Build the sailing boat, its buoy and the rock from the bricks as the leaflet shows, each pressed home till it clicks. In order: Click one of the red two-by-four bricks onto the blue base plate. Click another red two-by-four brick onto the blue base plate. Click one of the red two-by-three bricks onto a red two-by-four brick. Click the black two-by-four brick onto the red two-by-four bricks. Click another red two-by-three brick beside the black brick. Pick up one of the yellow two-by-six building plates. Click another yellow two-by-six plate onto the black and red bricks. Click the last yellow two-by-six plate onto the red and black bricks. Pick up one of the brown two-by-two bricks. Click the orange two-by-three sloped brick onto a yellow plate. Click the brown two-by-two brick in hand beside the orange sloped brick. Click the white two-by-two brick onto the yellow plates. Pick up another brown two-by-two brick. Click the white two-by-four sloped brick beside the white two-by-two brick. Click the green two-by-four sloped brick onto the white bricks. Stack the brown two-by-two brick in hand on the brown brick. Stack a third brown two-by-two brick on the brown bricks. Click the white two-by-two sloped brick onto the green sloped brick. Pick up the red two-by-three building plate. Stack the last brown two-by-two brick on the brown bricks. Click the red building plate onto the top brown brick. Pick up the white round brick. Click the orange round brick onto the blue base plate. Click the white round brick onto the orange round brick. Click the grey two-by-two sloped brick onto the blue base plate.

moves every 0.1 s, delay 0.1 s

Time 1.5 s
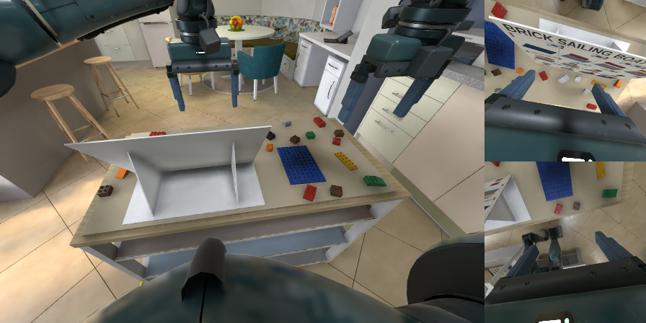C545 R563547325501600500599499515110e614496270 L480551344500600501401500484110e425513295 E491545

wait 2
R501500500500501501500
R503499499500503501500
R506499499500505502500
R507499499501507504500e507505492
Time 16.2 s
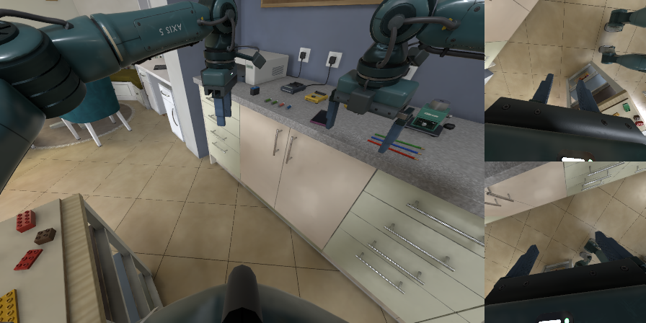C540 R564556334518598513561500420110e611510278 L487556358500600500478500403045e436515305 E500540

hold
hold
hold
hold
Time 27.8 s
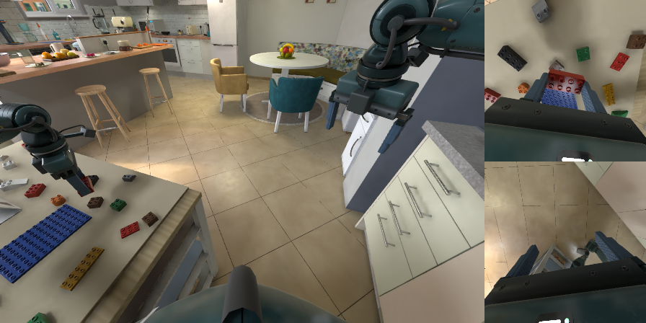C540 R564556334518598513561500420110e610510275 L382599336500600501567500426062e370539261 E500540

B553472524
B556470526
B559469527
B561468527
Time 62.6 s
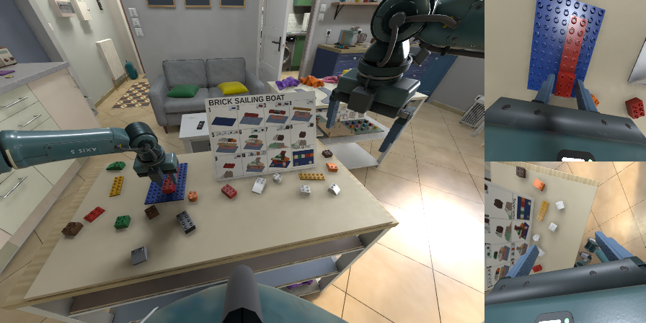C540 R564555334518598513561500420110e611509279 L435610353496598522599500517040e388537288 E500540

L508473487496490499505
L516483476495487499500
L521496468493485498500
L524505463492484497500e503497503
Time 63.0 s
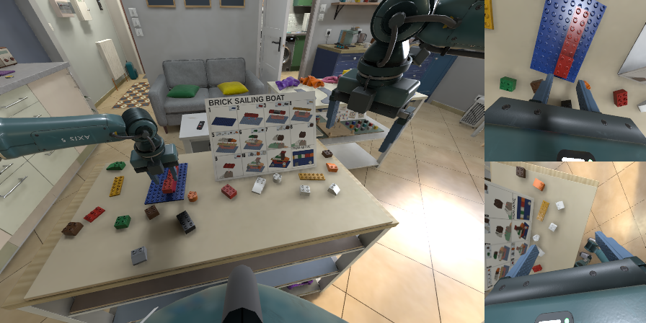C540 R564555334518598513561500420110e611510279 L440603345495599515595500532045e388534287 E500540

L525510461493483497500
L525512462493483497500
L525513463493484497500
L521514470495488497500
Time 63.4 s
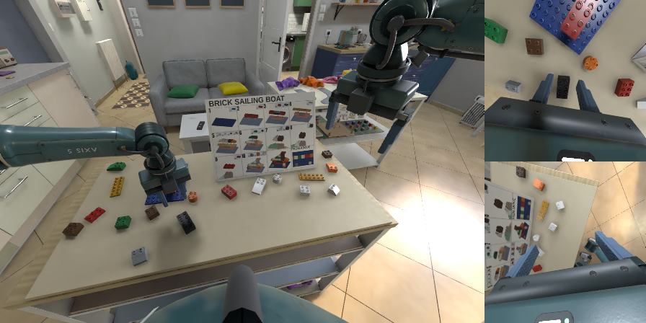C540 R564556334518598513561500420110e611510279 L452608327498600503582500557045e390536290 E500540

L515515478497492497500
L507513488
L502508496
L500503500500500500500
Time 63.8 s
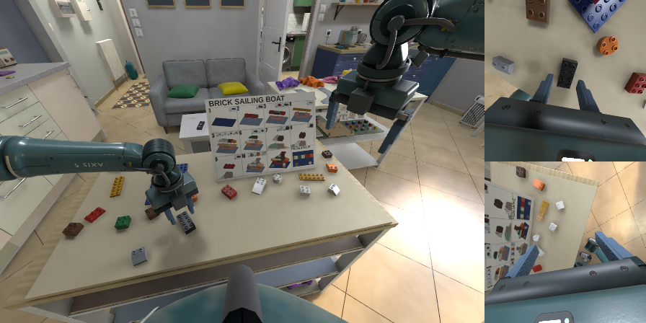C540 R564556334518598513561500420110e611510279 L456613321500600500578500563045e391538290 E500540

L500501501
hold
L500500500
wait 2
L500509501
L501518502500501500500
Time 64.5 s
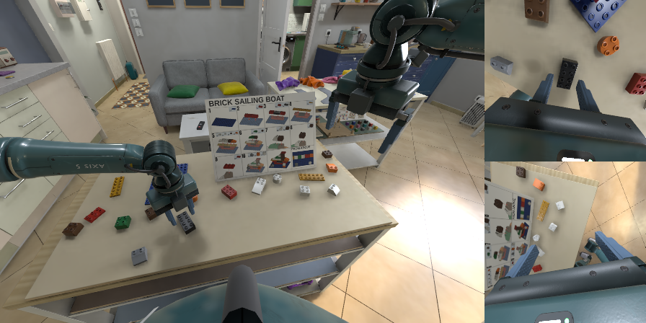C540 R564556334518598513561500420110e611510279 L456614321500600500578500563045e391539290 E500540

L501519501
L500514501
L499507500
hold
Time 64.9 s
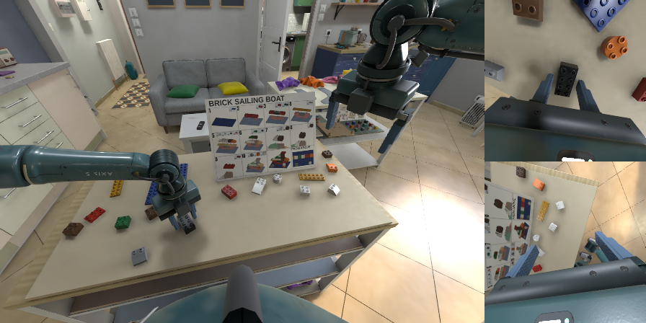C540 R564556334518598513561500420110e611510279 L457621322500600500578500562045e392542292 E500540

L500500500
L500500500500500500460
L500500500500500500460
L500500500500500500461
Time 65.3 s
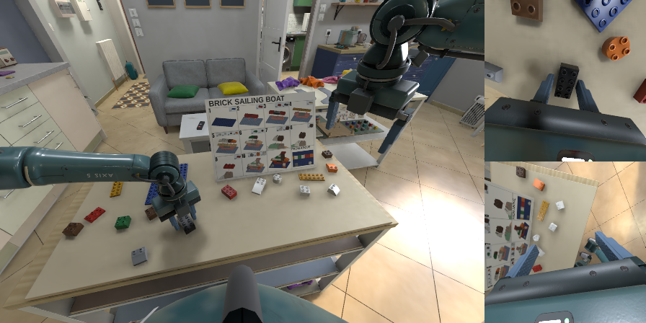C540 R564556334518598513561500420110e611510279 L456622322500600500578500562034e392543292 E500540

hold
L500498500
Re500501500 L500491500e500492500
L499481502500501500500
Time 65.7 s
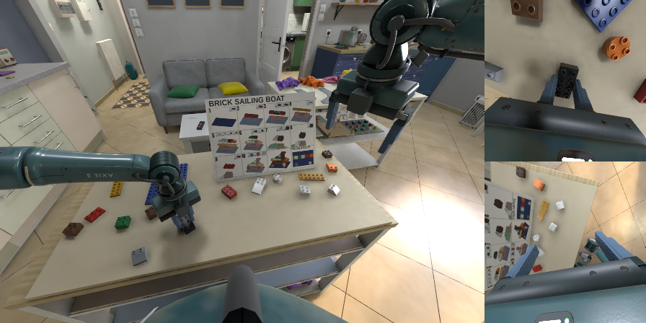C540 R564556334518598513561500420110e611510279 L457621321500600500578500562030e392541291 E500540

L495472510500505500500
L490468521500509500500
L484473533500511500500
L479482542500513500500
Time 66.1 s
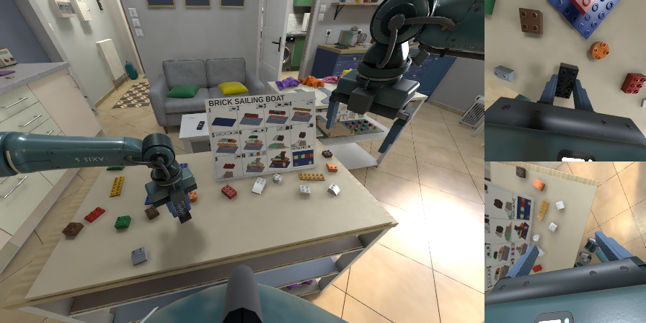C540 R564556334518598513561500420110e611510279 L454610326500600500583500556030e391537290 E500540

L476489547500514500500
L476491548501514500500
L476493548501514500500
L476494547501514501500
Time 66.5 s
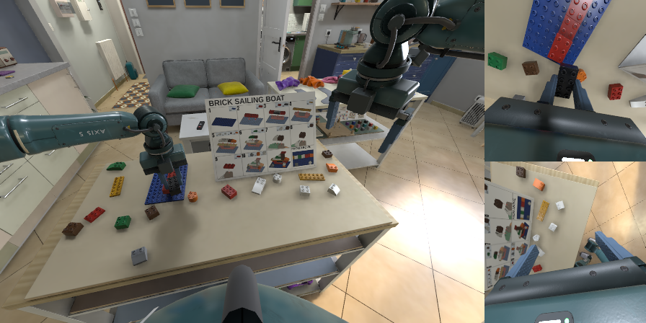C540 R564556334518598513561500420110e611510279 L443603348501600500593500536030e395536293 E500540

L477501544501513501500e519501514
L481509537501511500500
L487520525501508500500
L493526512
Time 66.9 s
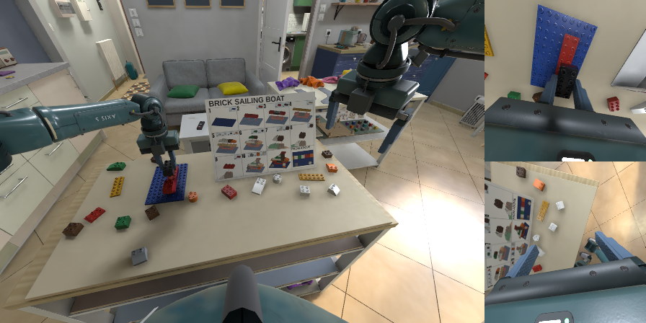C540 R564556334518598513561500420110e611510279 L433605365501600499598500519030e402539299 E500540

L497520504501502501500
L500510501
L501504500
hold
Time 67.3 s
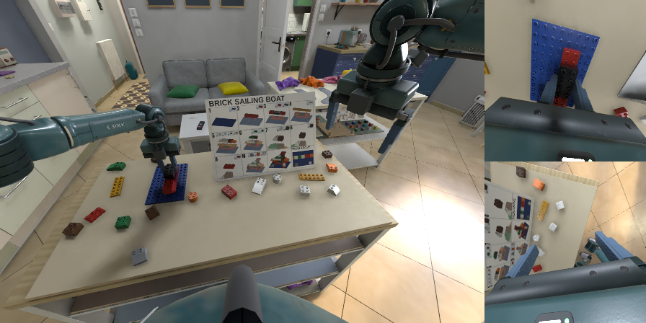C540 R564556334518598513561500420110e611510279 L432612367500600500599500517030e403542300 E500540

hold
hold
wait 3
L500501497
L501501494
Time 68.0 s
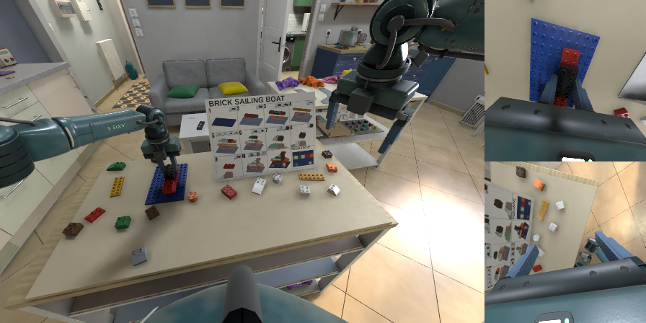C540 R564556334518598513561500420110e611510279 L433612367500600500599500517030e403542300 E500540

L501502494
L501503497
L500505499
L500506500
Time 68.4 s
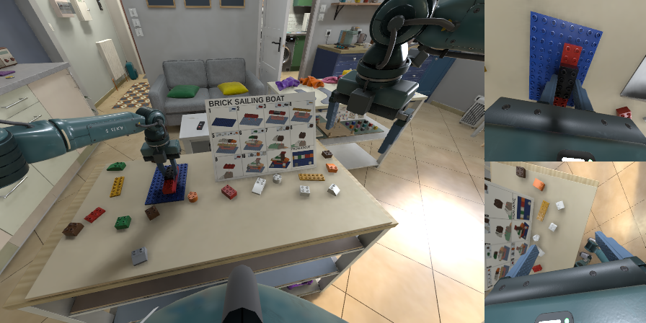C540 R564556334518598513561500420110e611510279 L433614365500600500599500517030e402542299 E500540

hold
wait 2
L500507500
L500511500
L500514500
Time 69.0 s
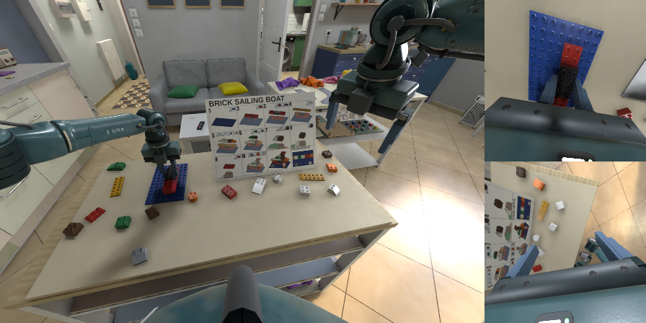C540 R564556334518598513561500420110e611510279 L433614365500600500599500517030e402543299 E500540

L500516500499500500500
hold
L500514499
hold
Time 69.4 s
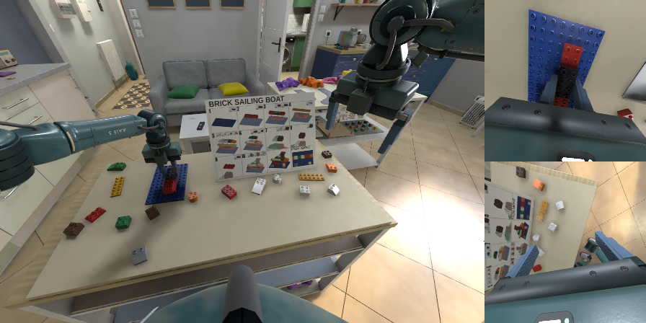C540 R564556334518598513561500420110e611510279 L433615366500600499599500517030e403544300 E500540

hold
L500507500
L500501500500500499510
L500500500
hold
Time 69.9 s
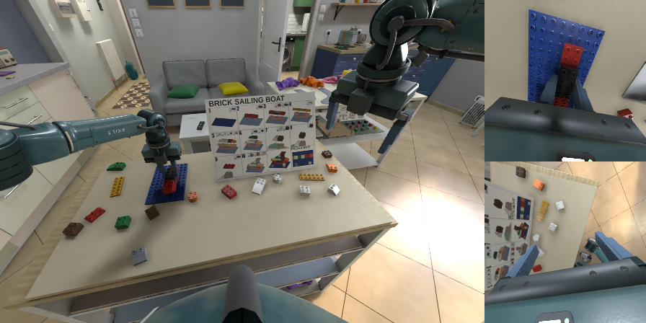C540 R564556334518598513560500420110e611510279 L433615365500600500599500517030e402543299 E500540

L500500499500500500500
hold
hold
hold
